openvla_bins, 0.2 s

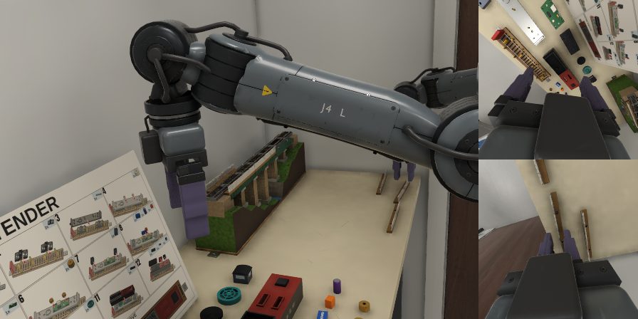R 435 41 1247, 9 95 31, -86 -8 50, 24. L -68 69 623, 9 95 31, -31 -27 91, 94. Base. Camera 516, -9 -95 -31

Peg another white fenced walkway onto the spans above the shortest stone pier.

129 129 128 128 128 128 65 128 128 128 128 128 128 255 128 128 128
